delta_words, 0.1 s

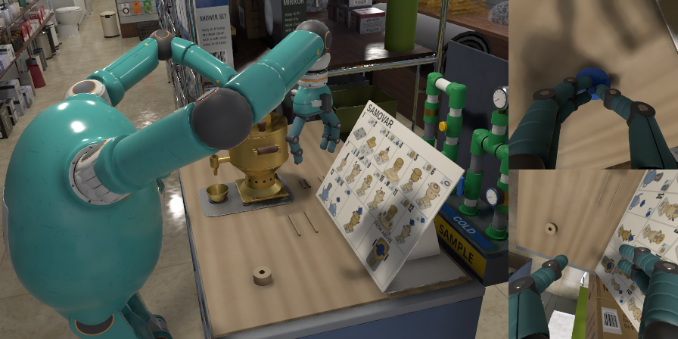R 96 454 942, 0 100 0, 79 0 62, 68, tips 0 -43 146, 12 42 147, -12 42 147. L -64 687 1419, 4 100 7, -49 8 -87, 4, tips 0 11 145, 12 -10 147, -12 -9 146. Base. Camera 727, -3 46 89, 100 7 0

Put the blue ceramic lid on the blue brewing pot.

R right 0 open 1t500500500i500500500m500500500 L up 7 close 4t500495498i500505498m500504499 B500500500
